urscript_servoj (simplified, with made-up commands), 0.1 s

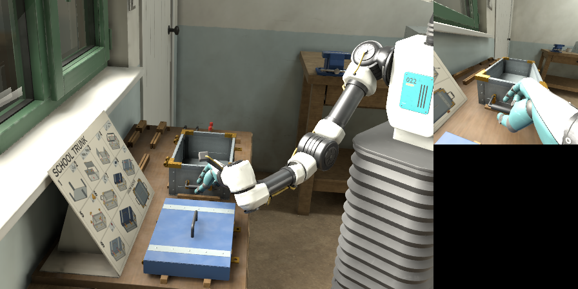R joints 41 1 48 -60 -106 142, 524 -409 85, 18 -60 -78, -75 -59 28, 15, tips 14 25 124, 15 68 125, 6 43 74, -9 39 64, -22 39 59. Torso joints 311. Base. Camera 1439 550 765, -66 -65 -38, -71 70 4
servoj([0.7239, 0.0160, 0.8403, -1.0464, -1.8446, 2.4724])
rq_move(214)
set_thumb([0.014, 0.025, 0.124])
set_index([0.015, 0.068, 0.125])
set_middle([0.006, 0.043, 0.074])
set_ring([-0.009, 0.039, 0.064])
set_little([-0.022, 0.039, 0.059])
set_torso([0.311])
set_base([0.000, 0.000, 0.0000])

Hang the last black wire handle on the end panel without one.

servoj([0.7248, 0.0154, 0.8389, -1.0465, -1.8446, 2.4729])
set_ring([-0.010, 0.040, 0.066])
set_little([-0.021, 0.038, 0.060])
set_base([0.000, 0.000, -0.0002])
